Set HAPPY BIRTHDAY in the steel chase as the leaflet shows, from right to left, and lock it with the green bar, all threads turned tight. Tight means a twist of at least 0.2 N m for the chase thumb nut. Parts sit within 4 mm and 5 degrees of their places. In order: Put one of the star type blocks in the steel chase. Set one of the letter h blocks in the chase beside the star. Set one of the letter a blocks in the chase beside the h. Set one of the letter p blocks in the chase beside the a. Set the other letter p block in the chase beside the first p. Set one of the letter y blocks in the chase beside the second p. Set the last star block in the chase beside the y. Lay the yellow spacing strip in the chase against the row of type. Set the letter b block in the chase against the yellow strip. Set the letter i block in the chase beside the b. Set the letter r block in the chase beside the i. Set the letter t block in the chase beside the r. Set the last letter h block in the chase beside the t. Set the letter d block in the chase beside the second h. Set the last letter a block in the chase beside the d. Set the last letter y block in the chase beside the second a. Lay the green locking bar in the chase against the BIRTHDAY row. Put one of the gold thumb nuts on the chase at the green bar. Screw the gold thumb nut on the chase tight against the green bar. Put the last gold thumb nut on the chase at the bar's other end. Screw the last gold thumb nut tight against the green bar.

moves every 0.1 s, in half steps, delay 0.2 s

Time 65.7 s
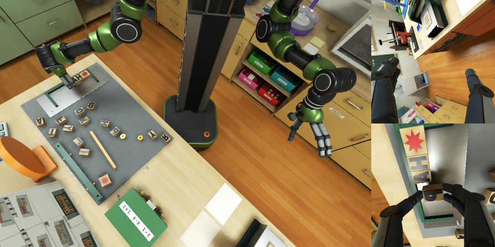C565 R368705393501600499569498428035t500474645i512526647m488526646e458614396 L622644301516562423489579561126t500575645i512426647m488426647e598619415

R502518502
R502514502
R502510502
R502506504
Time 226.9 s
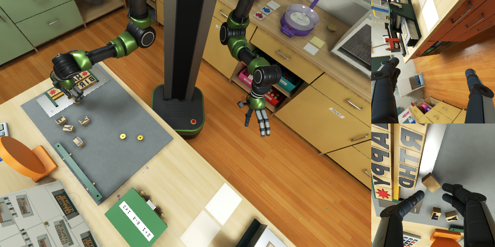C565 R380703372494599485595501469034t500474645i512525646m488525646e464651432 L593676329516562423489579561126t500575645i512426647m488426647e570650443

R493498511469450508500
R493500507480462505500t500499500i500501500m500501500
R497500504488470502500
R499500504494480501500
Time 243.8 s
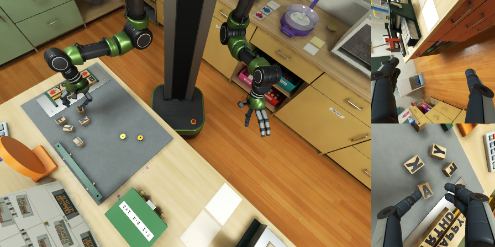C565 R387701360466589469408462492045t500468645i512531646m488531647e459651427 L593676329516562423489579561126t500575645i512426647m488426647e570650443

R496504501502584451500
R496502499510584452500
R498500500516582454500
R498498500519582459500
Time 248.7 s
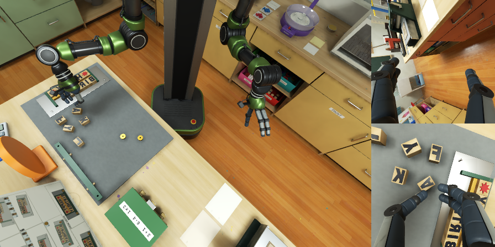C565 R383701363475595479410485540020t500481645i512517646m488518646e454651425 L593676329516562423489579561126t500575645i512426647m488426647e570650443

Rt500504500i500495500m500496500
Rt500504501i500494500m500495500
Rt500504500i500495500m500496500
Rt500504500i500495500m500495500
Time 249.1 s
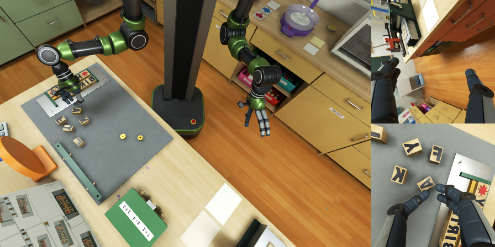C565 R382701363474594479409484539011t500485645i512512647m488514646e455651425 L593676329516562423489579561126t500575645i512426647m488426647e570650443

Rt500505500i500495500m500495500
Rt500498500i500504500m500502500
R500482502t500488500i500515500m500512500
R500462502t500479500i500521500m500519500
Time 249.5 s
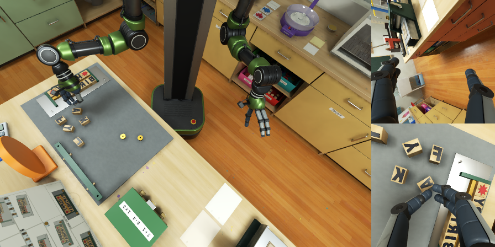C565 R383701363474594479409484539000t500490645i512506647m488509647e455651425 L593676329516562423489579561126t500575645i512426647m488426647e570650443

R500460502t500482500i500519500m500519500
Ri500513500
hold
hold
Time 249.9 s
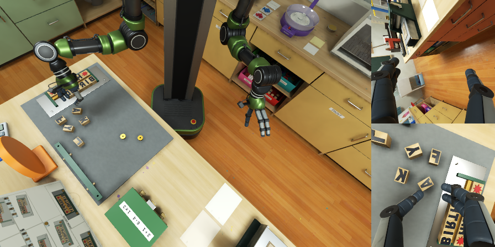C565 R382696363474594479409484539039t500470646i512526647m488527647e455651425 L593676329516562423489579561126t500575645i512426647m488426647e570650443

hold
R504498483
R506498469
R506498469
hold
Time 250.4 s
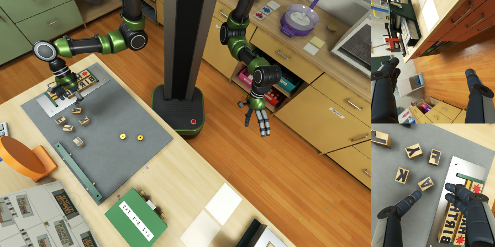C565 R383695362474594479409484539046t500468646i512531647m488531647e454651425 L593676329516562423489579561126t500575645i512426647m488426647e570650443

hold
hold
hold
R500494502 L500494502
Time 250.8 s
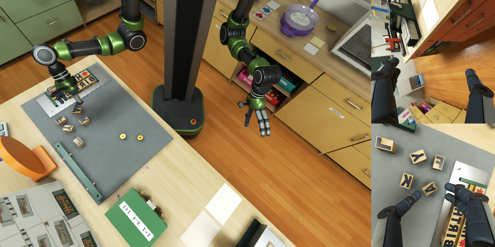C565 R383695358474594479409484539046t500468646i512531647m488531647e453650424 L593676329516562423489579561126t500575645i512426647m488426647e570650443

R500482502e500484500 L500482502e500484500
R500464502e500466500 L500464502e500466500
R502444502e500450500 L502446502e500452498
R502436502e500448500 L502438502e500448498
R502440502e500448500 L502440502e499448496
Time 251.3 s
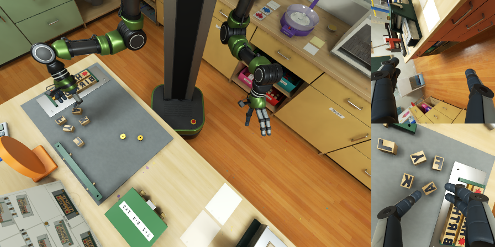C565 R383693358474594479409484539046t500468646i512531647m488531647e453648424 L593673329516562423489578561126t500575645i512426647m488426647e570648443

R500444502e500448500 L500444502e500448498
R500448502e500448500 L500448502e500448500
R500454502e500448500 L500456502e500448502
R500470502e502458502 L502470502e499458504
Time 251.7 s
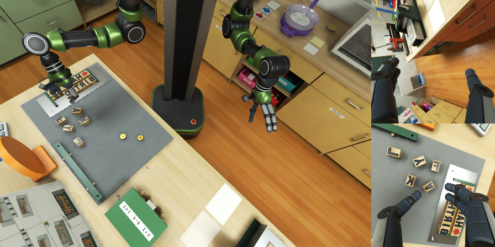C565 R383682358474594479409484539046t500468646i512531647m488531647e453639424 L593663329516562423489579561126t500575645i512426647m488426647e570639442

hold
hold
hold
hold
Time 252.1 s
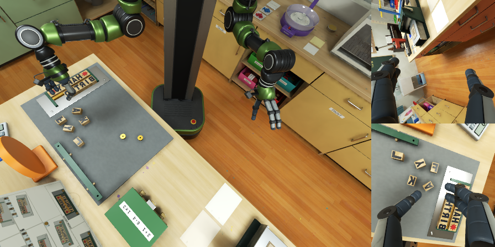C565 R383676358474594479409484539046t500468646i512531647m488531647e453632424 L593657329516562423489579561126t500575645i512426647m488426647e570632443

R500516502502490498500 L500498502
R500540502505480493500
R498570500514468486500
R498588498526460479500
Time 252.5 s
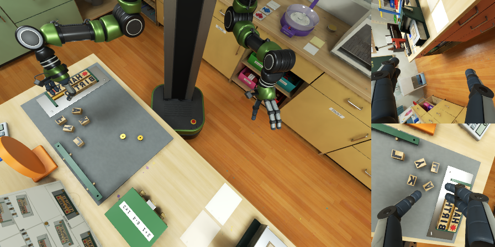C565 R383677358475594479409484538046t500468646i512531647m488531647e453632424 L593657329516562423489579561126t500575645i512426647m488426647e570632443

R497594494531456476500
R498590496533456478500
R500570498526464481500
R502548500518474486500
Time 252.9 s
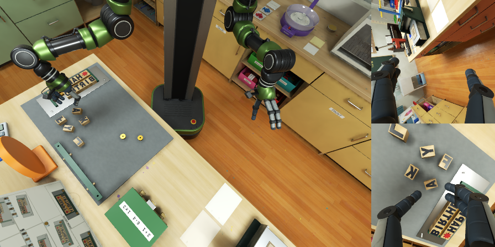C565 R383693357491599489401492512046t500468646i512531647m488531647e443629416 L593657329516562423489579561126t500575645i512426647m488426647e570632443

R502526502511486491500
hold
hold
hold
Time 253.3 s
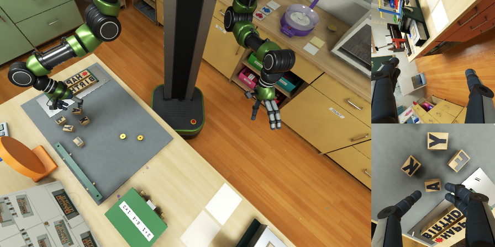C565 R383702357500600500400500497046t500468646i512531647m488531647e433625408 L593657329516562423489579561126t500575645i512426647m488426647e570632443

hold
R502510502
R502522502
R502534502
R500536500
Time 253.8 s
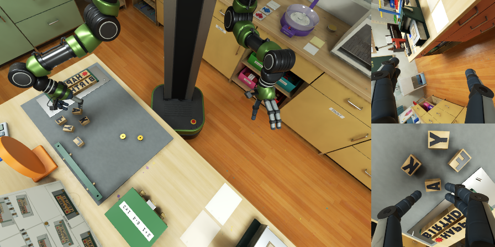C565 R383703357500600500400500496046t500468646i512531647m488531647e432624407 L593657329516562423489579561126t500575645i512426647m488426647e570632443

R500534502
R500528502
R500520502498500502500
R502514502
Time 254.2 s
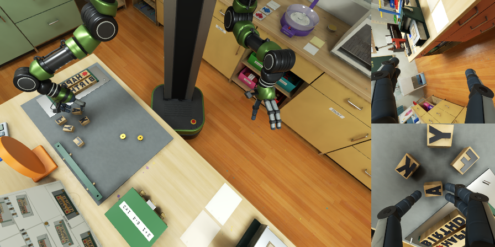C565 R383709357500600500400500496046t500468646i512531647m488531647e430623406 L593657329516562423489579561126t500575645i512426647m488426647e570632443

R502508502
hold
hold
hold
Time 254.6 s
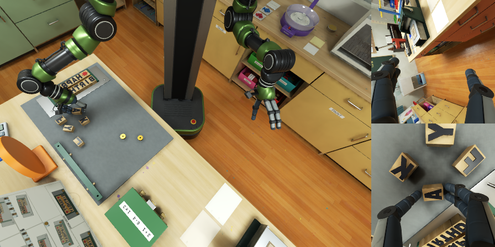C565 R383712357500600500400500496046t500468646i512531647m488531647e429623405 L593657329516562423489579561126t500575645i512426647m488426647e570632443

Rt500504500i500495500m500496500
Rt500505500i500494500m500495500
Rt500505500m500495500
Rt500505500i500494500m500495500
Rt500500499i500499500m500495500
Rt500503499i500497499m500498500
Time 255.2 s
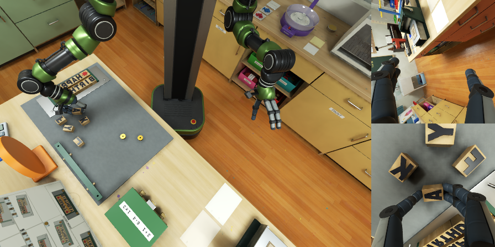C565 R383712357499600500400499496038t500472646i512527647m488527647e429623405 L593657329516562423489579561126t500575645i512426647m488426647e570632443

Rt500508498i500494498m500496499
Rt500513497i500491497m500493498
R502496502
R502488502i500491498m500492498
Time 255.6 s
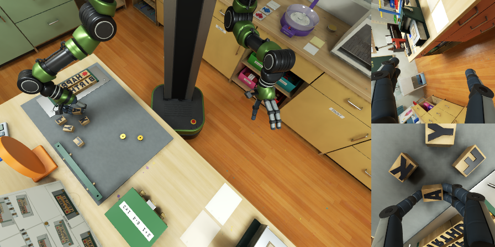C565 R383712357499600500400499496036t500472645i512525647m488526647e429623405 L593657329516562423489579561126t500575645i512426647m488426647e570632443

R502478502
R502466502
R502458502
R501456504495494507500
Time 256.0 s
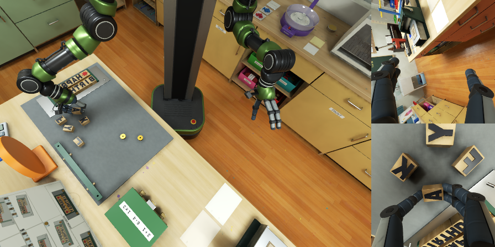C565 R383711357499600499400499496035t500473645i512526647m488526647e430623406 L593657329516562423489579561126t500575645i512426647m488426647e570632443

R499460506490486513500
R495468511483468524500
R492472515482452531500
R488482518488432532500
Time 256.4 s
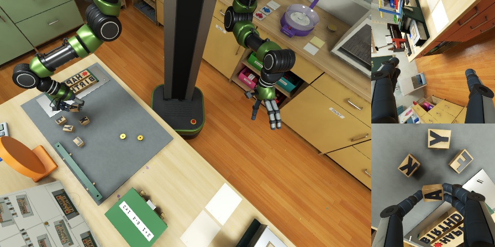C565 R383704358496600497400496493035t500473645i512526647m488526647e434626409 L593657329516562423489579561126t500575645i512426647m488426647e570632443

R482488520498420531500
R478496521509412525500
R476498521517408520500
R474498521522408515500
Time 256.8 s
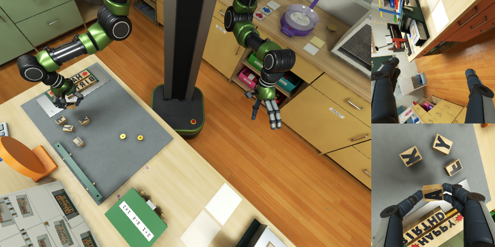C565 R380701360482597484411477460035t500473645i512526647m488526647e442629414 L593657329516562423489579561126t500575645i512426647m488426647e570632443

R476498521524406513500
R474498521527408507500
R476500521528408498500
R474502519529408490500
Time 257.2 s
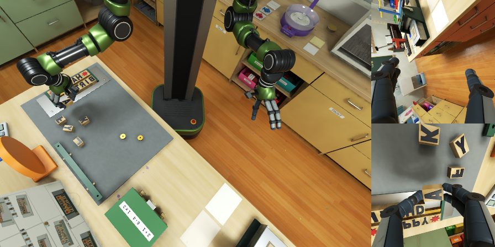C565 R376701363481597484449476418035t500473645i512526647m488526647e442629413 L593657329516562423489579561126t500575645i512426647m488426647e570632443

R476504519528408484500
R476502519526408485500
R476502519521408487500
R478500521513410492500
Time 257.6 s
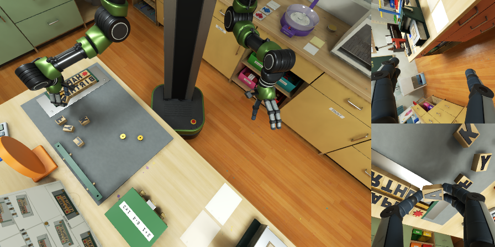C565 R371701367491599492500492400035t500473645i512526647m488526647e440627410 L593657329516562423489579561126t500575645i512426647m488426647e570632443

R478500521507416495500
R484500518502430500500
R488500514500446502500
R493500509500466502500
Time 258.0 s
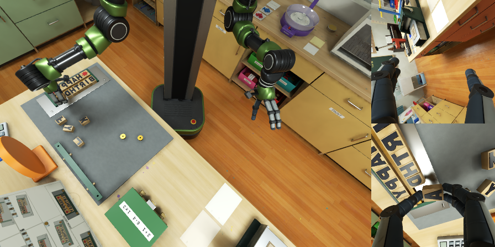C565 R368702369500600499546500411035t500473645i512526647m488526647e440628410 L593657329516562423489579561126t500575645i512426647m488426647e570632443

hold
hold
hold
hold
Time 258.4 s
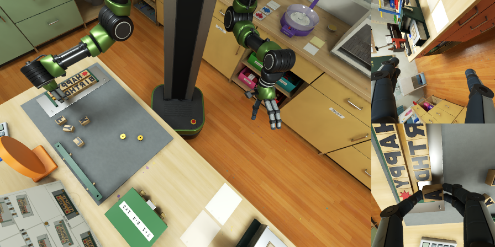C565 R365702372500600500571500430035t500473645i512526647m488526647e443629413 L593657329516562423489579561126t500575645i512426647m488426647e570632443

R502506502498502500500
R504516503496504501500
R504526503
R502530504
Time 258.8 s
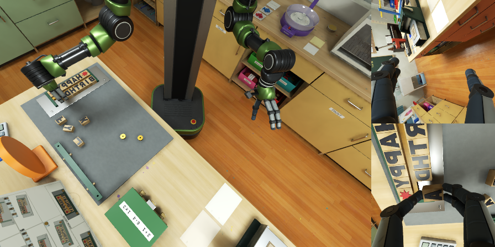C565 R365702372500600500571501430035t500473645i512526647m488526647e443629414 L593657329516562423489579561126t500575645i512426647m488426647e570632443

R500526502m500491497
R500522502
R500516500500500500500
R502512502
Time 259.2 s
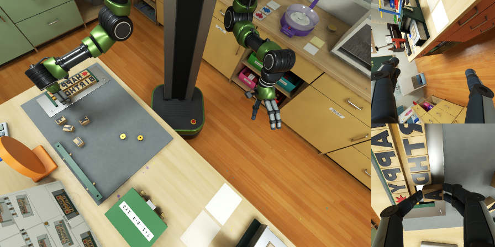C565 R366707372500600499570500429035t500473645i512525647m488526647e442629413 L593657329516562423489579561126t500575645i512426647m488426647e570632443

R502510502
R504508503
R504506503
R505504505
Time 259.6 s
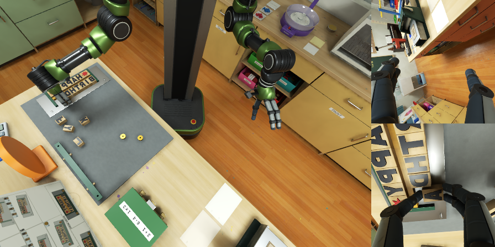C565 R366710372500600499570500429035t500473645i512525647m488525646e442628413 L593657329516562423489579561126t500575645i512426647m488426647e570632443

hold
hold
hold
Rt500505499i500495499m500496499
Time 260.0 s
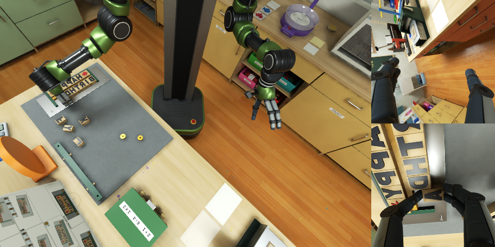C565 R366711372500600499570500429035t500473645i512525647m488526646e442628413 L593657329516562423489579561126t500575645i512426647m488426647e570632443

Rt500499500i500499500m500499500
Rt500498500i500502500m500501500
Rt500498500i500503500m500503500
Rt500497500i500504500m500504500
hold
Ri500503500
hold
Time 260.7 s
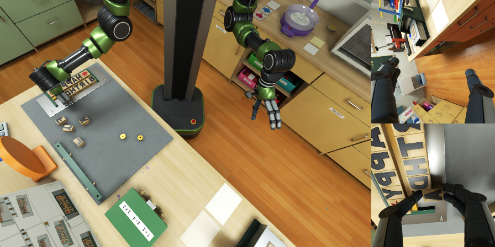C565 R366711372500600499570500429041t500470645i512528647m488528647e442629413 L593657329516562423489579561126t500575645i512426647m488426647e570632443

R502496500504500503500t500499500m500501500
R502494500514500512500
R502492498523498523500
R502490500530498528500
